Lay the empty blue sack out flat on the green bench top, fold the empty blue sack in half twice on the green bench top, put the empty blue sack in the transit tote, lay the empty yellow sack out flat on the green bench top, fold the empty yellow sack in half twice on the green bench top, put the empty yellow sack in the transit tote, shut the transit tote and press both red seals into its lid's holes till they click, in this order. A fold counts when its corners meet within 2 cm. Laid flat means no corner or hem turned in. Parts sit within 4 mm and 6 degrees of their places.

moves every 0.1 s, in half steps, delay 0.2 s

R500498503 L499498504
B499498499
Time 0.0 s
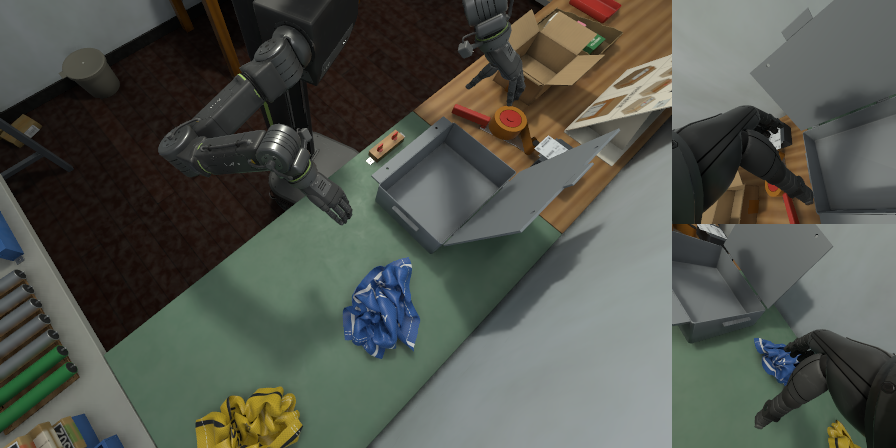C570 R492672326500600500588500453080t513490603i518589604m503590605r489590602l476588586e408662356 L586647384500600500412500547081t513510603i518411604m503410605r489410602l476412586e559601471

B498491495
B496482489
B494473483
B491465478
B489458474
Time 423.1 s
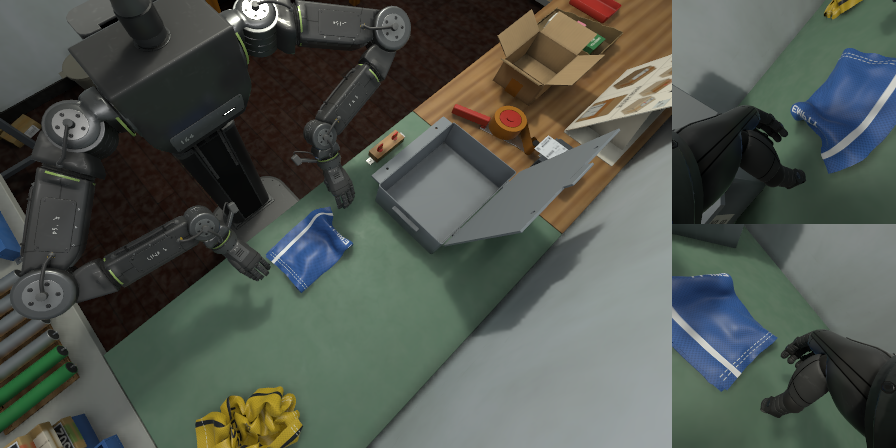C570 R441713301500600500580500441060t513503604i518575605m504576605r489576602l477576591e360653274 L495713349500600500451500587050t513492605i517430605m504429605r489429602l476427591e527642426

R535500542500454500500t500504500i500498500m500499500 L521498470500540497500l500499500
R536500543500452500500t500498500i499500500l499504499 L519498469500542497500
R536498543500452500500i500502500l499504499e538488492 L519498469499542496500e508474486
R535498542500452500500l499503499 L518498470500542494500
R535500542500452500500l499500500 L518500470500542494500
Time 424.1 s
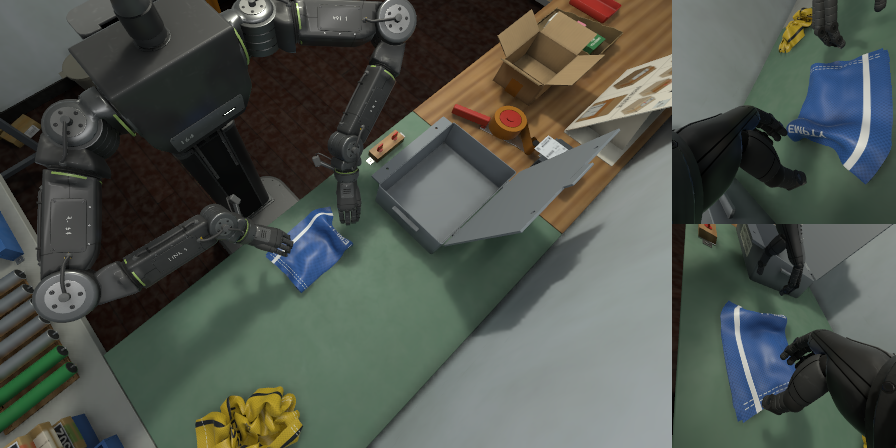C570 R454713315500600500600500495054t513506604i518573605m504573605r489574602l477574592e373651272 L502714338505600500500500600054t513494605i517428605m504427605r489428602l477425592e529634422

R550508549501458499500e578484506 L498508473499546496500e502480455
R555512553501458499500 L492510473499546496500e502484449
R556512551501458499500 L487512473496548496500
R557514550500458500500 L483514475496548496500e495468431
R557514550500458500500 L481514476497548494500e490460421
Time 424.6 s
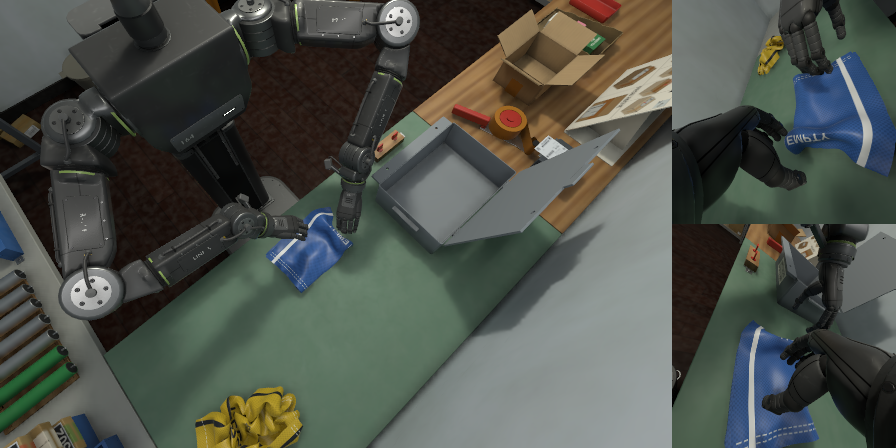C570 R464715324500600500597500525054t513506604i518573605m504573605r489574602l477575592e386648272 L503715333508600498530500595054t513494605i517428605m504427605r489428602l477425592e529630413

R559516548499458499500 L483516478497546494500e490482435
R557516550500458497500 L483516475497546494500
R557516550500460497500 L481516476497546494500
R555514547501462499500e581482542 L478514479496546496500
R542510535500472500500 L484508488497534497500
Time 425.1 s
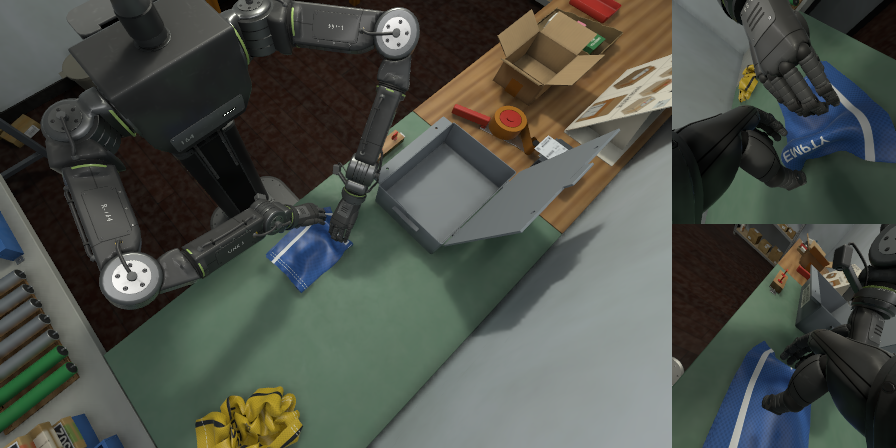C570 R476718333499600500585501552054t513506604i518573605m504573605r489574602l477575592e405644277 L500718328509599493559500581054t513494605i517428605m504427605r489428602l477425592e528625401

L490504493
hold
hold
R496498501
hold
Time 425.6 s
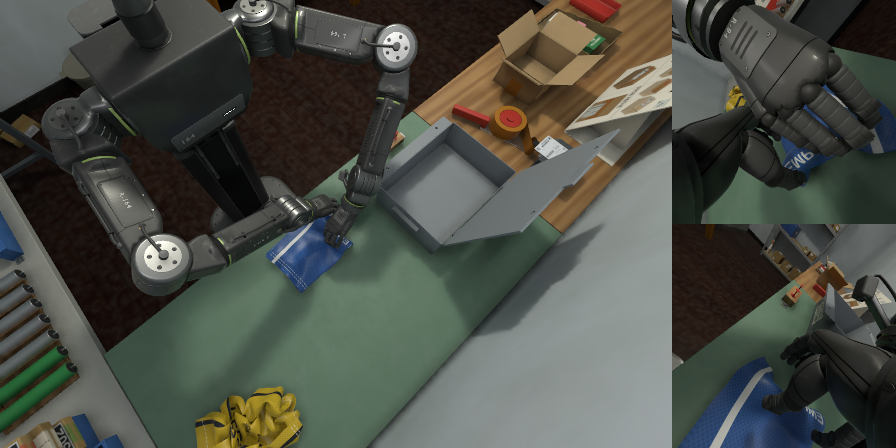C570 R484721340499600500575501566054t513506604i518573605m504573605r489574602l477575592e416641283 L498721325509599490574500567054t513494605i517428605m504427605r489428602l477425592e528634401

hold
R496532501501500499500 L497532500499500501500
R496564501e490562510 L497562500
R496578501503500497500e488576513 L496578501
R496570501 L497570500
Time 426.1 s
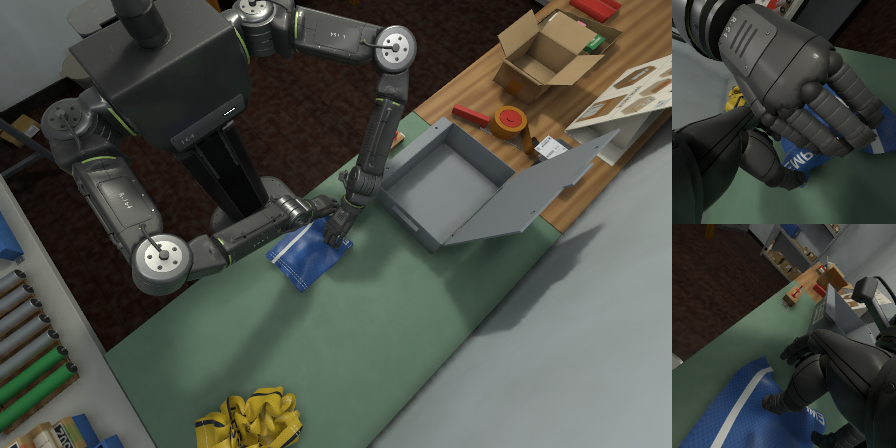C570 R484723340500600500575500567054t513506604i518573605m504573605r489574602l477575592e416642283 L497723325509599489575501567054t513494605i517428605m504427605r489428602l477425592e528635401

R497556500 L496556501
R496544501 L497542500
R496530501499500499500 L496528501
hold
hold
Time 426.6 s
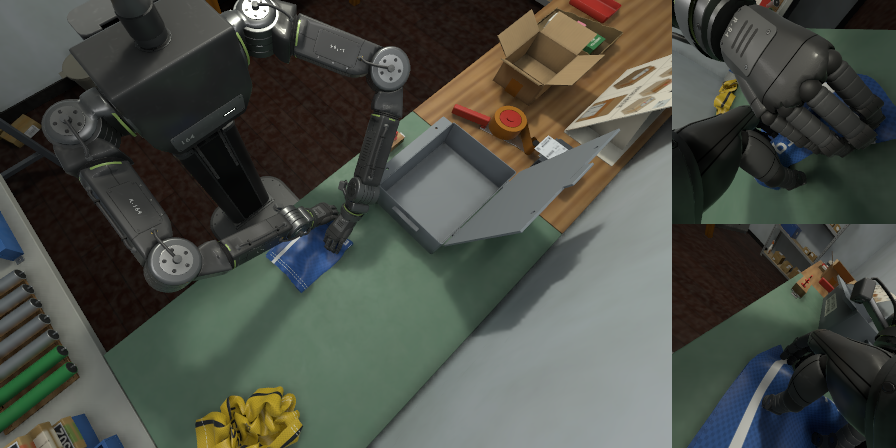C570 R484735340501600501575499567054t512506604i518573605m504573605r489574602l477575592e415654285 L497735324508599489575501567054t513494605i517428605m504427605r489428602l477425592e526645400

L500508500i502499501
hold
Rt502500501
hold
Rt501506501i500495500m500495500r500496500l500494500 Lt500496500i501505500m500505500r500505500l500504500
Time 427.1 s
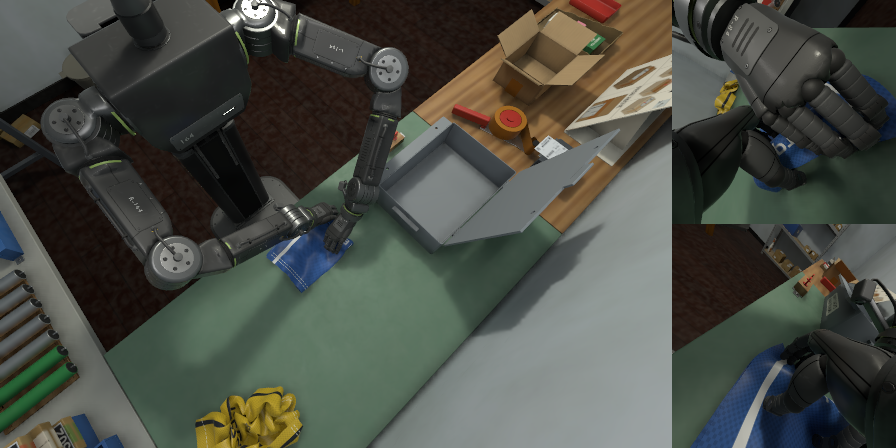C570 R484735340500600500575500567054t511506604i518573605m504573605r489574602l477575592e415654286 L497735324508599488575502567054t513494605i517428605m504427605r489428602l477425592e526647400

Rt501512500i500489500m500489500r500490500l500489500 Lt500490500i501511500m500510500r500511500l500510500
Ri500488500m500488500r500488500l500488500 Lt500489500i501512500m500512500r500512500l500510500
Ri500488500m500488500r500488500l500488500 Lt500489500i501512500m500512500r500512500l500510499
Rt501498500i500488500m500488500r500487500l500489500 Lt500490500i500498500m500512500r500511500l500510500
Rt502511499i500495499m500498499r500494500l500496500 Lt500490500m500507500r500505500l500510500
Rt503526495i499490497m500496498r500495499l500498500 Lt500496500m500505500r500505500l500505500
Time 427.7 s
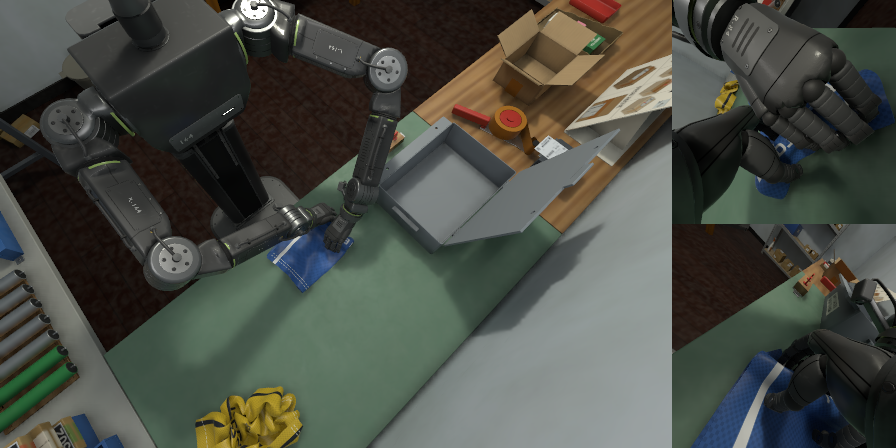C570 R483735340500600500575500566041t511509604i518563605m504563605r489564603l477563592e415654286 L497735324508599488575502567037t513485605i517433605m504437605r489438602l477435592e526647400

Rt504539489i499486494m500494497r500497499l500499500 Lt500495499m500501499l500503500
Rl500498500 Lt500495498i501504500m500504499r500499500l500498500
Rt504523491i500488496m500491498r500495500l500495500 Lt501483494i501510499m500507498
Rt503518493i500488496m500491498r500494500l500495500 L503510503501500499500t503473488i500516497m500511496
Rt503518493i500486496m500491498r501494500l500495500 Lt503474487i500516497m500511496
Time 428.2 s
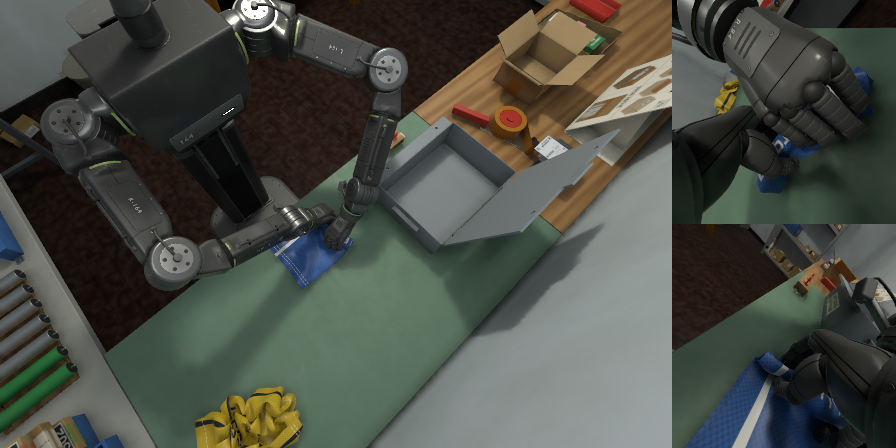C570 R483736340501600500575499567008t512531601i517549603m504554604r489554602l477555592e415655286 L497735324508599488575502566025t513475604i517434605m504441606r489447602l477445592e526647400

Rt503518492i499486495m500491498r501494500l500496500 Lt502480490i500513497m500509497r500501500l500501500
Rt503518492i499485495r501494499l500496500
Rt502515494i499487496r500494499l500496500 Lm500509498r500502500
Rt502512496i500489497m501493498 Lt502483491i500511498m500510498r500502500l500502500
Rt502508498i500491497m501494498r500494499l501497500
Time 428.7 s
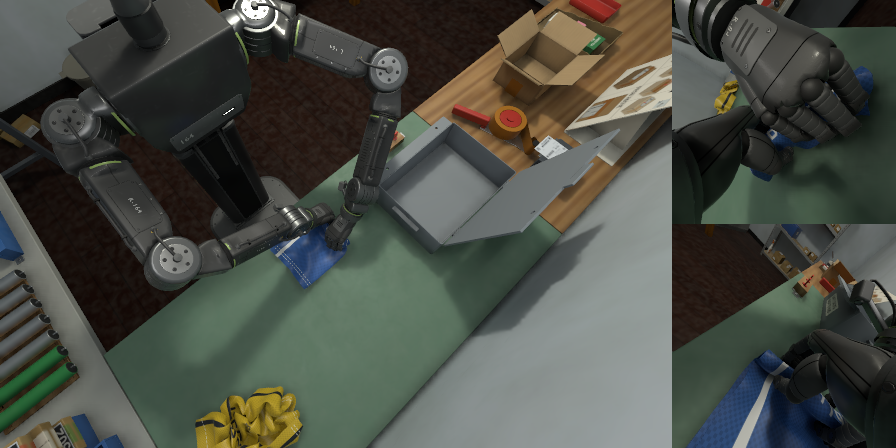C570 R484736340501600501574499567004t513533601i517548604m503550605r489549603l476548592e415655286 L497736324508599488575502566004t514461600i517444604m504446604r489445602l477444592e526647400

Rt501505499i500493498m500495499l501497500 Lt502482490i500511497r500503500
Rt501502500i500494499m500496499 Lt502483491m500510497l500502500
Rt501500500i499496499m500497499 Lt501484492i500510497
Rt501499501 L501508501501500501500t501486493i500509498m501509498
R497510497501500499500t501499501i500497499m500498499 Lt501487494i500508498
Rt501498502i500498500m500498500 Lt501488494i500507498r501502500
Lt500488495m500508498
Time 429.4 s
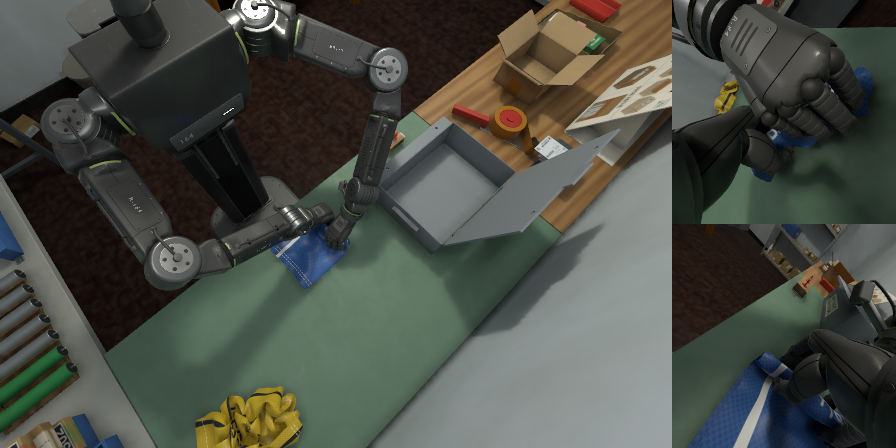C570 R484735340501600501574498567005t512530602i517547605m503548605r489545603l477544592e415655286 L497735324508599488575502566003t514462601i517444604m503447604r489447603l477447592e526647400

Rm500499500 Lt500489496i500506499
Rt500498501m500498499l500498499 Lt500490496r500502499
hold
Lt500492497i501505499r500502499l500501500
Rl500499500 Lt500493497i501504499m500507498
Rt500497501 Lt499494498
Lt499494498i500503500m500506499
Lt499495498i500502500r500502500
hold
R496510496t500499501i500497499 Lt499495499l500501500
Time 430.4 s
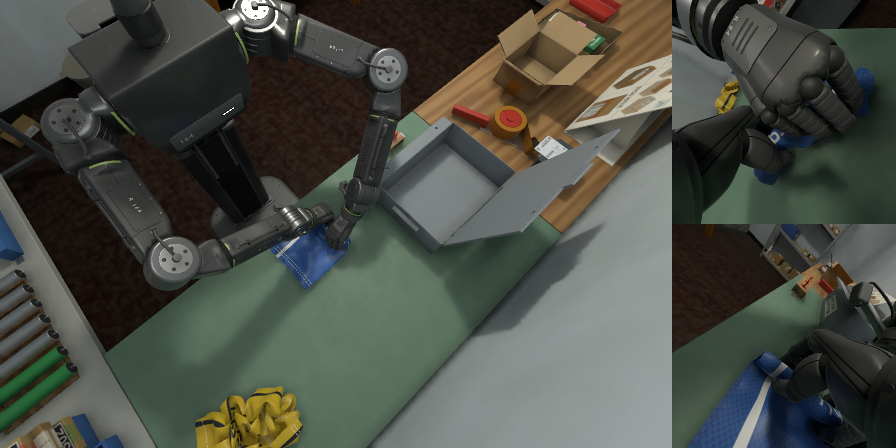C570 R484735340502600501574497567006t512529603i518548606m503547606r489544603l477542592e415655286 L497735324507599487575503566005t515464602i517445605m503448605r489449602l477448592e525648401

R496506496t501503500i500495498m500497499r501497499 L500506503
R496504496t501507498i500493497m500496498 L500502503
R497502497t501507498 L501500504r500502500
R496500499 L501498501l500501500
Ri499493498
hold
L499500501i500503499m501506498
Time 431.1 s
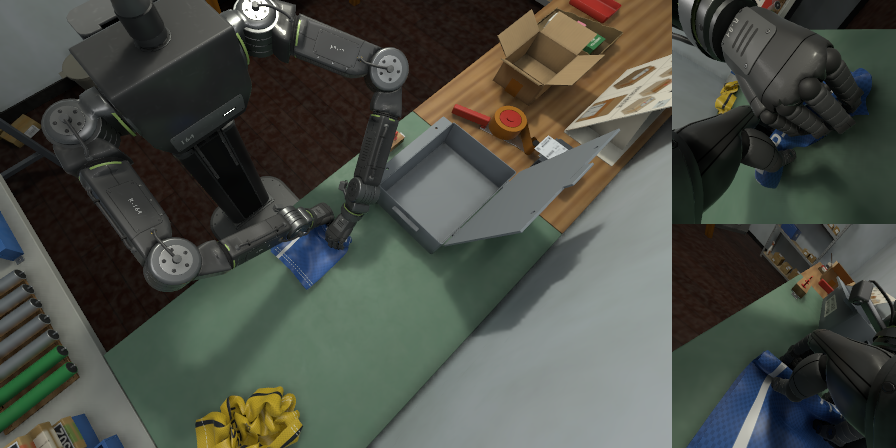C570 R484735340502600501574498567004t513530603i518547605m503547605r489544603l477542592e415655286 L497735324507599488575503566006t514465603i517444605m503449605r489450603l477450592e526648401

Ri499493498m501496499
hold
Rt501508498l500499500 L499500501
R493482493i500492497m500496498 L496482493
R487446479 L490444479e505456480
R482408464499502501500m500496498 L482406464501500499500
R477382455r500498499 L477382452r500501499
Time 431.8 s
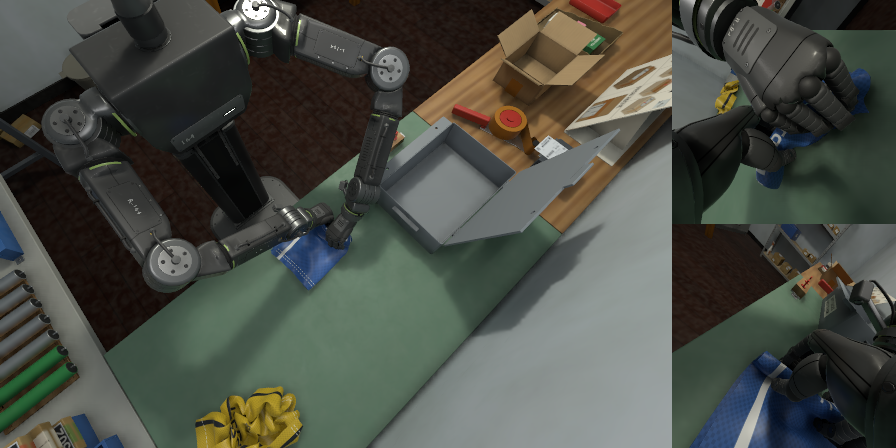C570 R483734339502600501574498567004t512529604i518546606m503546605r490543603l476542592e414654285 L497734324507599488575503566005t515465603i517445604m504450605r489451603l477450592e526647401

R474374450499500504500l500499500e460406455 L474374447503500497500
R474374444e457408461 L473374441m500504499
R473376438e448412464 L476376435
R475380431 L476382430501500499500t499494498
R475384425499500501500 L477384423r500501500e481446451
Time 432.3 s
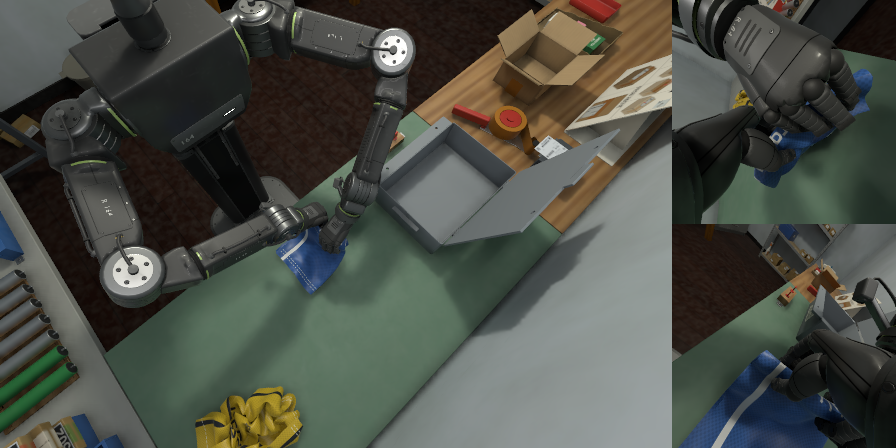C570 R479712330501600500575499566004t513529604i518546606m503545605r489542602l476541592e407639277 L493711314508599489575501566004t514464603i517445604m504450606r489452602l477450592e526631395

R475386420 L476388418m500505498l500501500e475450442
R474388417 L474388414e471454438
R474392414 L476392413i500502500e466462437
R477394411 L479394410
R480398406 L480398406
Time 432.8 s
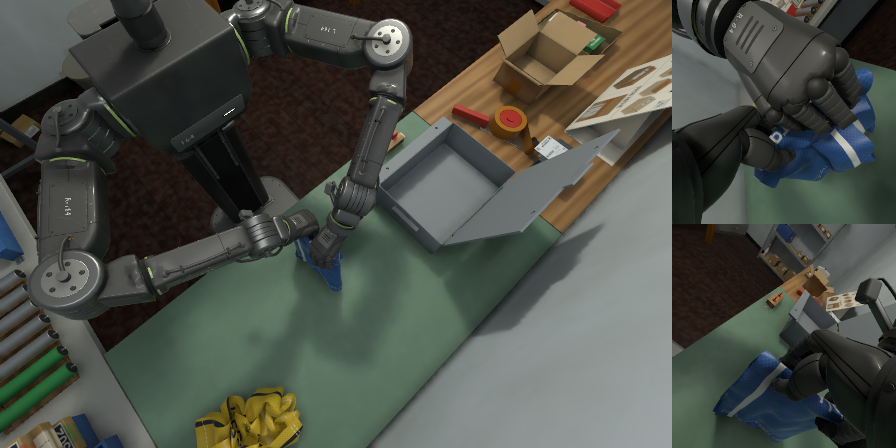C570 R475689314500600500575500566004t512529604i518546606m503545605r489542602l476541592e394626271 L489689298509599490575500566004t514464603i517446604m503450606r489452602l477451592e523620385

R481404401 L483404400t500493497
R484410396 L484410396i500502499r500501500
R485414391 L487414393
R488418388 L488416388e411498403
R490430404 L490430404e409498413
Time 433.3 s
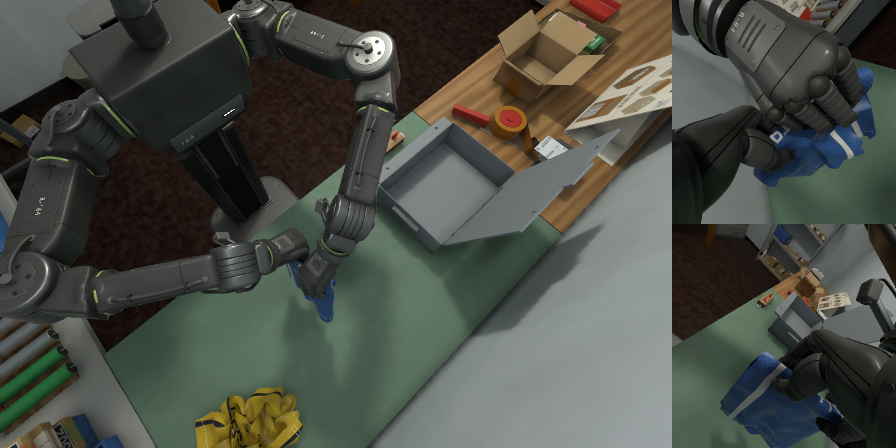C570 R471670295500600500575500566004t512529604i518545606m503545605r489542602l476541592e382621269 L485670279509599490575500566004t514464603i517446604m503450606r489452602l477451592e514615371

R493454438 L492454439
R497476472 L495476473
hold
hold
hold
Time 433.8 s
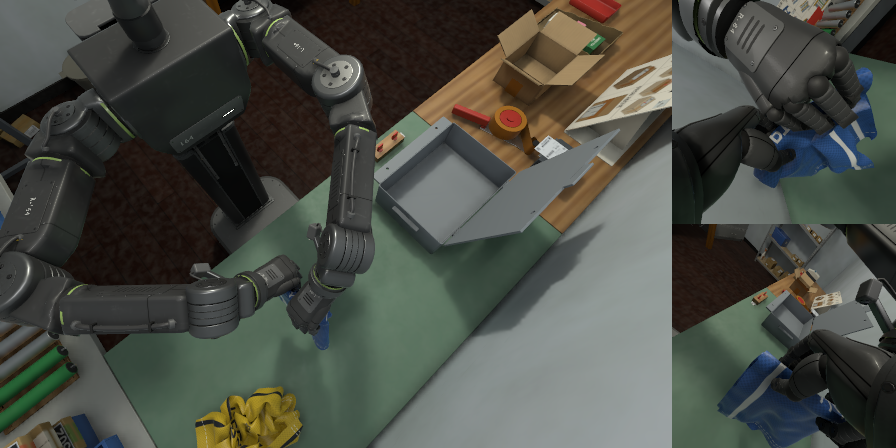C570 R469659280500600501575499567004t512529604i518545606m503545605r489542602l476541592e380619269 L483659264509599490575500566003t514464603i517446604m503450606r489452602l477451592e500614356

hold
hold
hold
hold
hold
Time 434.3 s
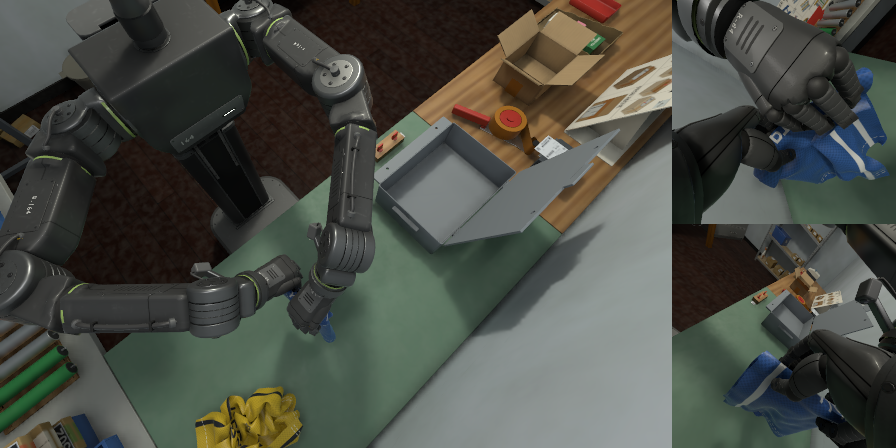C570 R469659280500600500575500566004t512529604i518545606m503545605r489542602l476541592e380619269 L483659264509599490575500566003t514464603i517446604m503450606r489452602l477451592e499614356

hold
hold
hold
hold
hold
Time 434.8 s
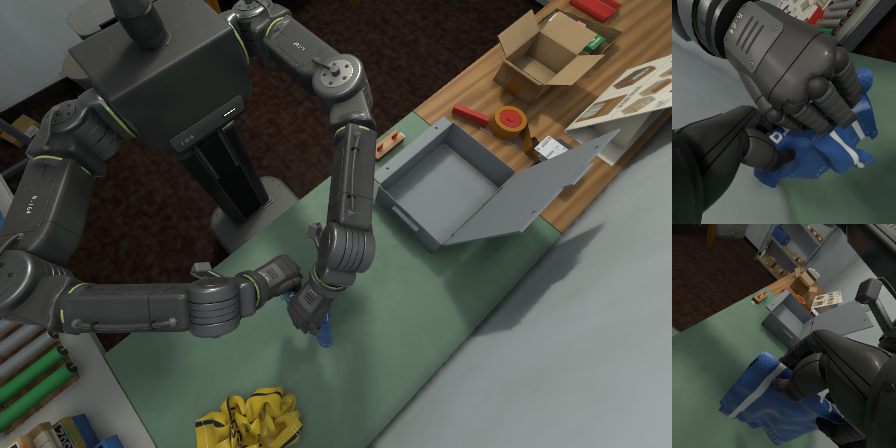C570 R469659280500600500575500566004t512529604i518545606m503545605r489542602l476541592e380619269 L483659264509599490575500566003t514464603i517446604m503450606r489452602l477451592e499614356

hold
hold
hold
hold
hold
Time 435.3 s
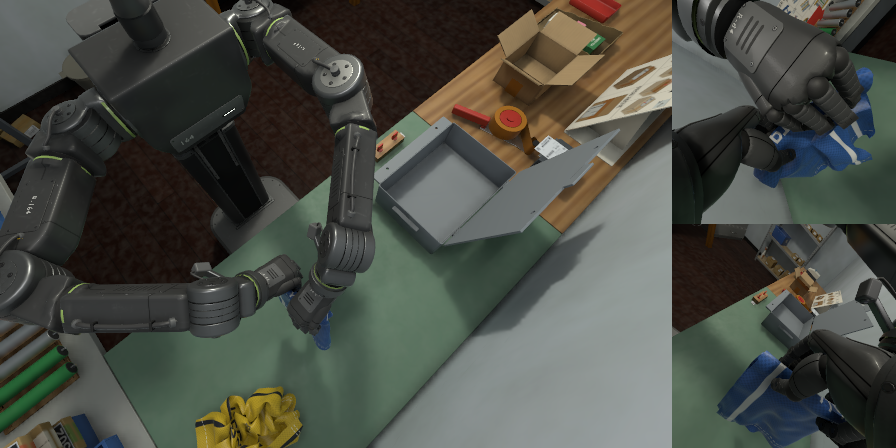C570 R469659280500600500575500566004t512529604i518545606m503545605r489542602l476541592e380619269 L483659264509599490575500566003t514464603i517446604m503450606r489452602l477451592e499614356

hold
hold
hold
hold
hold
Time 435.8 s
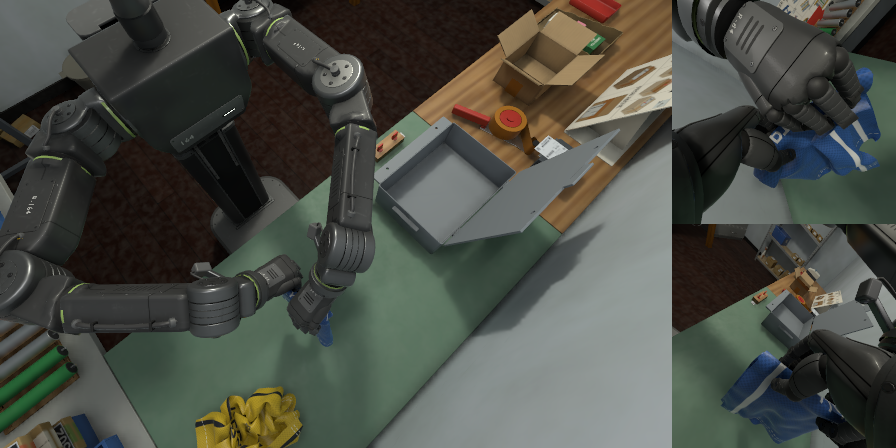C570 R469659280500600500575500566004t512529604i518545606m503545605r489542602l476541592e380619269 L483659264509599490575500566003t514464603i517446604m503450606r489452602l477451592e499614356

hold
hold
hold
hold
hold
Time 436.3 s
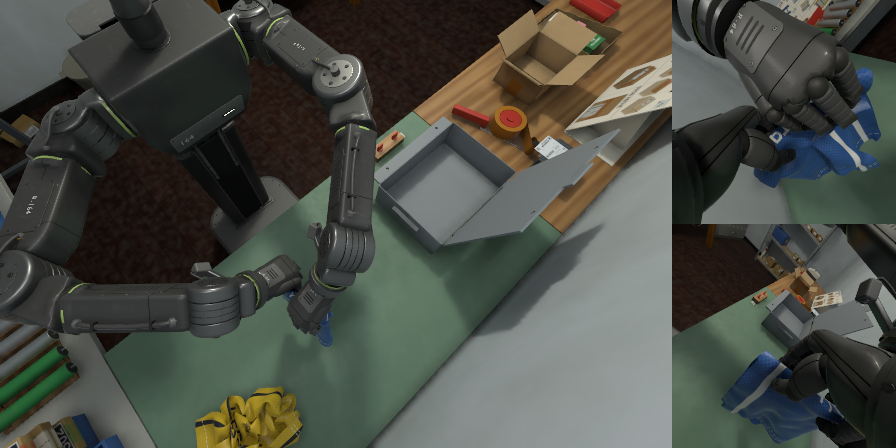C570 R469659280500600500575500566004t512529604i518545606m503545605r489542602l476541592e380619269 L483659264509599490575500566003t514464603i517446604m503450606r489452602l477451592e499614356

hold
hold
hold
hold
hold
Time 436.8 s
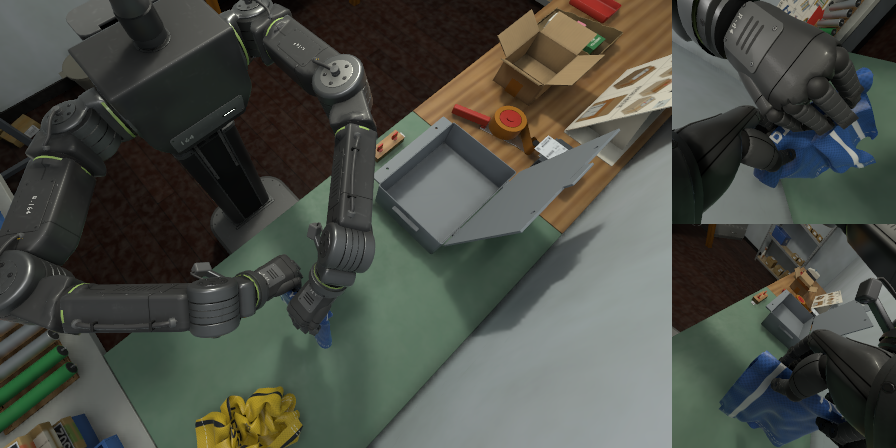C570 R469659280500600500575500566004t512529604i518545606m503545605r489542602l476541592e380619269 L483659264509599490575500566003t514464603i517446604m503450606r489452602l477451592e499614356

hold
hold
hold
hold
R502500510 L502500510
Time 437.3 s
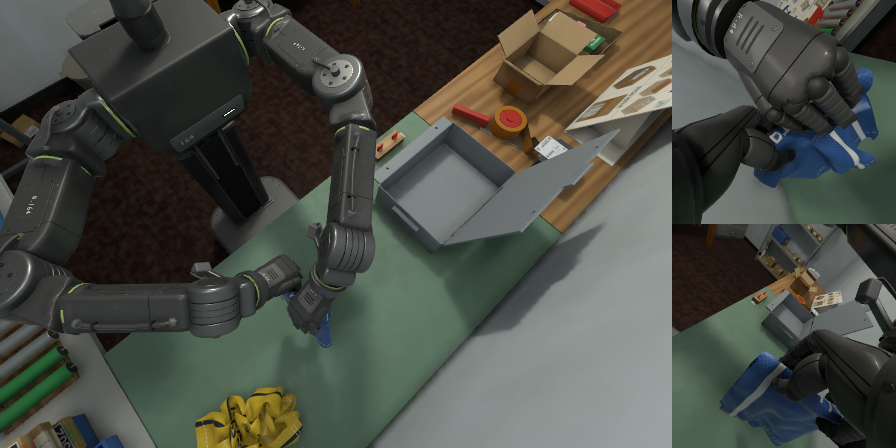C570 R469659280500600500575500566004t512529604i518545606m503545605r489542602l476541592e380619269 L483659264509599490575500566003t514464603i517446604m503450606r489452602l477451592e499614356

R511512544 L511510544
R523524586e527494504 L524524584
R532532620 L533532621
R539536638 L539536638
R539538641 L539538644499500501500e581494623
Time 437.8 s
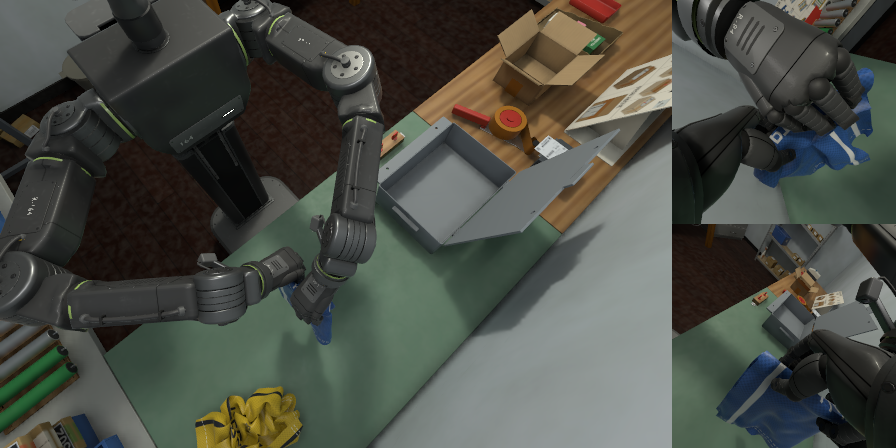C570 R471662286500600500575500566004t512529604i518545606m503545605r489542602l476541592e381619270 L485661270510599490575500566004t514464603i517446604m503450606r489452602l477451592e504614361

R536540638 L538540639e569498622
R535538631 L536540632
R535536625e577490524 L535538625
R535534620e584490531 L535536620
R537534617e581488534 L537536617
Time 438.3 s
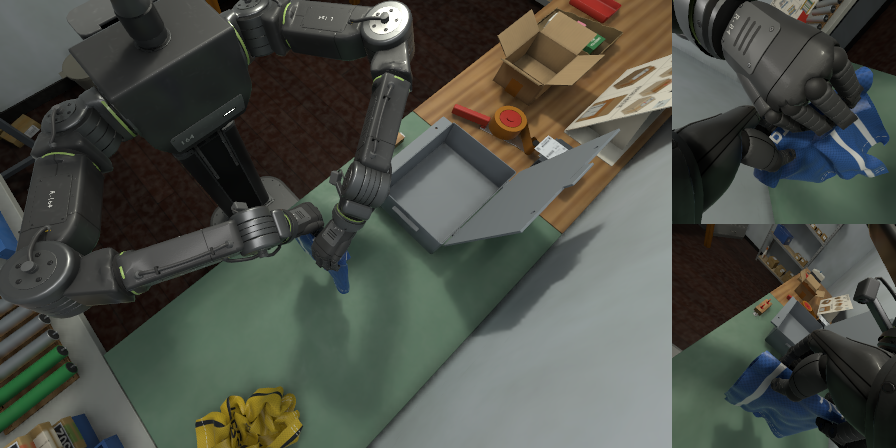C570 R479669312500600499575501566004t512529604i518545606m503545605r489542602l476541592e392617272 L494669296509599488575501566003t514464603i517446604m503450606r489452602l477451592e521612385

R536534615e584492539 L537536614
R536534613e589496546 L537536614
R536534613e589498552 L536534613
R533532607e582498554 L534532605
R524524579 L525524577
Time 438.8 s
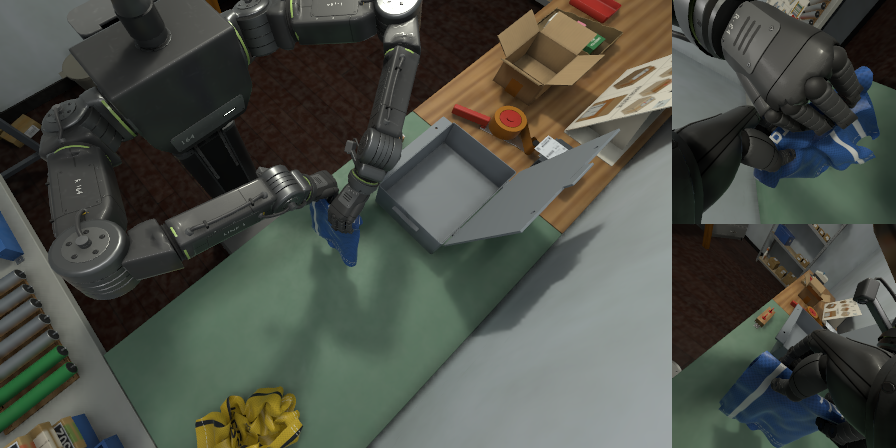C570 R487676335499600500575501566004t512529604i518545606m503545605r489542602l476541592e409615279 L502676319509599488575501566003t514464603i517446604m503450606r489452602l477451592e528615407

R512512545 L512514545
hold
hold
hold
hold
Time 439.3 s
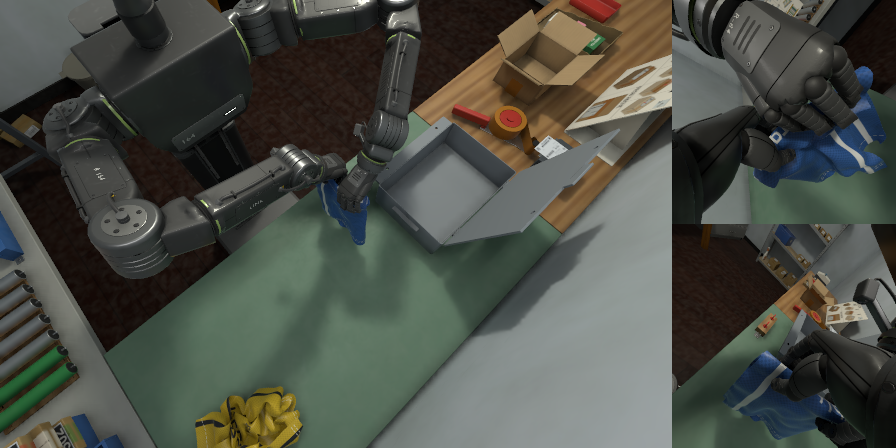C570 R492680347500600499575501566004t512529604i518545605m503545605r489542602l476541592e420614286 L506680331509599488575501566003t514464603i517446604m503450606r489452602l477451592e529619421

hold
R476528482501500499500 L477528481503498497500
R451556458504500496500 L453556457504498496500e501500424
R427574435506500494500 L428574433506500494500e498498390
R415574424506500494500 L417574422506500494500
